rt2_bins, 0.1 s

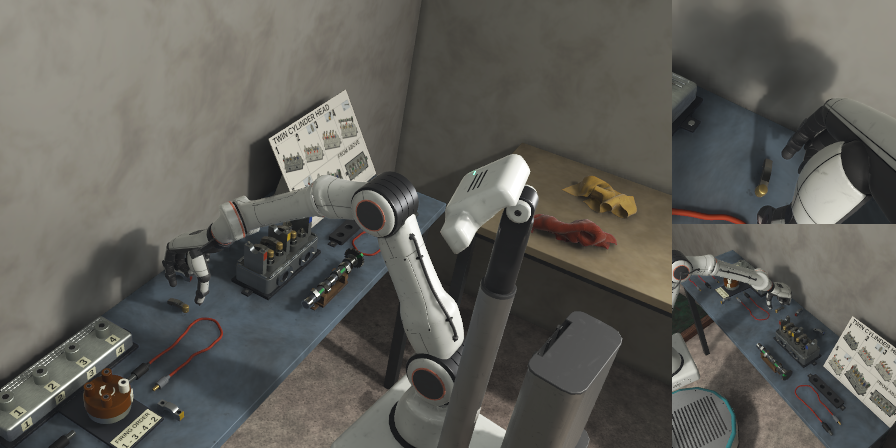R 729 87 905, -2 12 -99, 100 0 -2, 46, tips 21 20 176, 21 113 178, 9 61 105, -14 57 94, -30 55 85. Base. Camera -359 993 2146, 47 -66 -59, -77 -64 9

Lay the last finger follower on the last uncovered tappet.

0 128 128 128 129 128 137 169 128 128 128 128 128 128 128 128 128 128 128 128 128 128 128 128 128 128
